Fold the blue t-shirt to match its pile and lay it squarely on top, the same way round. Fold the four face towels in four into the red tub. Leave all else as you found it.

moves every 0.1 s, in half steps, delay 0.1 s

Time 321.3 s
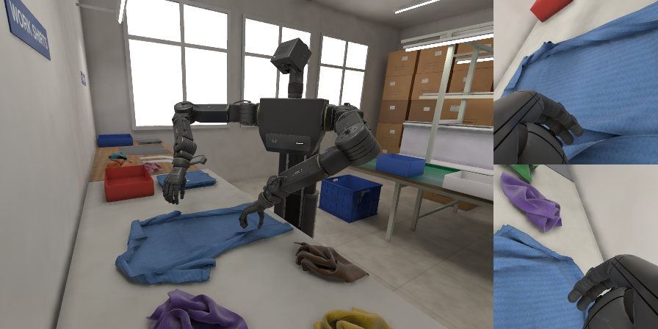C513 R442583455500600500483500401036t513515604i518563605m504563605r489564602l477566592e427509544 L509610462500600500594500466040t513487604i518434605m503434605r489433603l477432592e580522419

L480500509500508500500 B497501516
L482500510500506500500 B497500515
L480498509499508501500 B498500514
L482498507 B498500512
L485498507500506500500 B498501511
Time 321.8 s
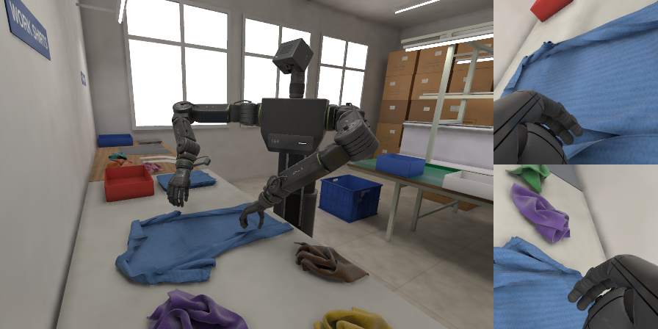C513 R446583450500600500488500401036t513515604i518563605m504563605r489564602l477566592e427509538 L509610462500600500594500466040t513487604i518434605m503434605r489433603l477432592e580520422

L487498507501506501500 B498501510
L490498507 B499500509
L492500506500504500500 B499500507
L493500504 B499500506
L494500503 B499500505
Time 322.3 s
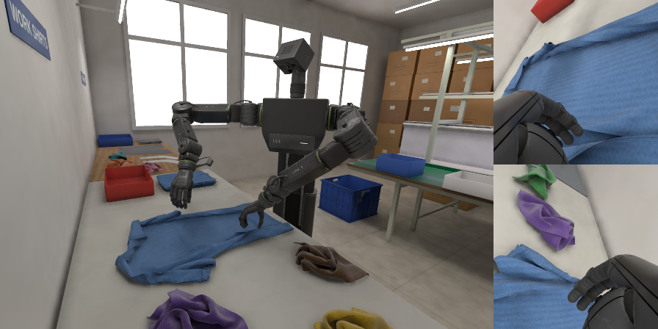C513 R449583447500600500491500400036t513515604i518563605m504563605r489564602l477566592e427509535 L509610462500600500594500466040t513487604i518434605m503434605r489433603l477432592e579518425

L497498503499502501500 B499500504
hold
hold
hold
hold
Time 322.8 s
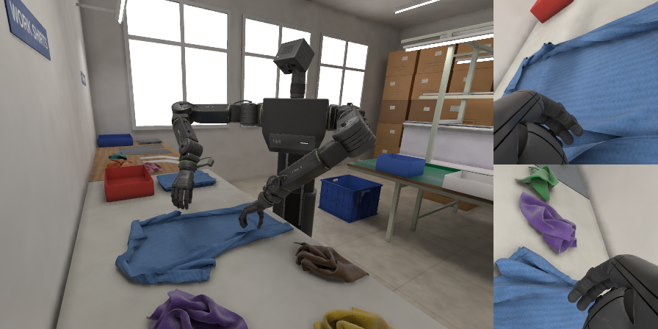C513 R450583446500600500492500400036t513515604i518563605m504563605r489564602l477566592e428509534 L509610462500600500594500466040t513487604i518434605m503434605r489433603l477432592e580518425

R485510507494512503500 L518498504500508500500r500501500l500501500
R469522515490524507500i500501500m500501500r500501500 L537496508500516500500i500501500m500501500e517492494
R455530521486534509500 L551496507500522500500e525488491
R452534524486536509500t500499500 L557496510500524500500t500499500e525484491
R451534522485538510500 L557496510500524500500e522476491
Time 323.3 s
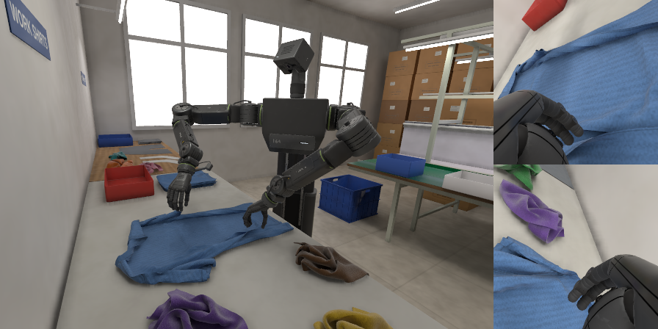C513 R443588449495600493474492404037t513515604i518564605m504564605r489565602l477566592e428511537 L516610463500600500589500455039t513487604i518435605m503435605r489434603l477433592e584517424

R451534522485538510500 L557496510500524500500i500501500r500501500l500501500e514472494
R450534521485538510500 L555496509500524500500e510470496
R450534521485538510500l500501500 L555496509501524499500
R451534519485536510500 L555496509501524499500
R452534521485536510500i500501500m500501500r500501500 L555496509501524499500i500501500
